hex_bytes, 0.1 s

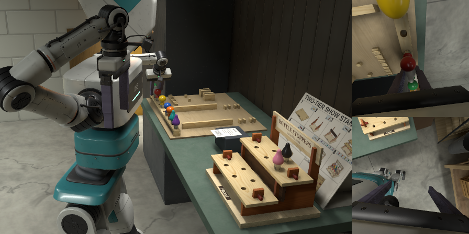R -153 414 1046, 0 100 0, -17 0 -99, 128. L -98 718 2141, -13 87 48, -97 0 -26, 35. Base. Camera 786, 1 37 93, 100 -2 0

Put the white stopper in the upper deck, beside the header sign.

800800800800800800000800800800800800800FFF800800800
